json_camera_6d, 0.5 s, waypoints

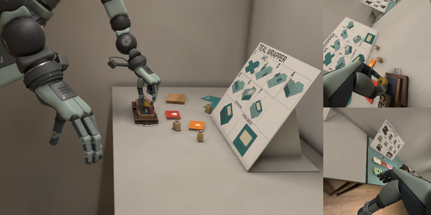R -149 68 686, -5 95 32, 85 20 -48, 81, tips 13 -10 103, 18 89 104, 3 90 105, -11 90 102. L -45 -21 1313, -5 95 31, -88 -19 44, 10, tips 13 -23 104, 13 -54 105, 5 -38 53, -8 -36 47. Base. Camera 461, 4 -95 -31
{"right": {"position": [-0.149, 0.068, 0.686], "rotation": [0.518, -0.248, 0.819, 0.854, 0.201, -0.480], "gripper": 0.081, "thumb": [0.013, -0.010, 0.103], "index": [0.018, 0.089, 0.104], "middle": [0.003, 0.090, 0.105], "ring": [-0.011, 0.090, 0.102]}, "left": {"position": [-0.045, -0.021, 1.313], "rotation": [-0.480, 0.252, -0.840, -0.876, -0.190, 0.443], "gripper": 0.010, "thumb": [0.013, -0.023, 0.104], "index": [0.013, -0.054, 0.105], "middle": [0.005, -0.038, 0.053], "ring": [-0.008, -0.036, 0.047]}, "base": [0.000, 0.000, 0.000]}

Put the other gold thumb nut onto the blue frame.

{"right": {"position": [-0.148, 0.068, 0.686], "rotation": [0.518, -0.248, 0.819, 0.854, 0.201, -0.480], "gripper": 0.081, "thumb": [0.013, -0.010, 0.103], "index": [0.018, 0.089, 0.104], "middle": [0.003, 0.090, 0.105], "ring": [-0.011, 0.090, 0.102]}, "left": {"position": [-0.049, -0.017, 1.311], "rotation": [-0.479, 0.252, -0.841, -0.876, -0.190, 0.443], "gripper": 0.000, "thumb": [0.014, -0.037, 0.099], "index": [0.015, -0.040, 0.100], "middle": [0.005, -0.038, 0.053], "ring": [-0.008, -0.035, 0.048]}, "base": [0.000, 0.000, 0.000]}
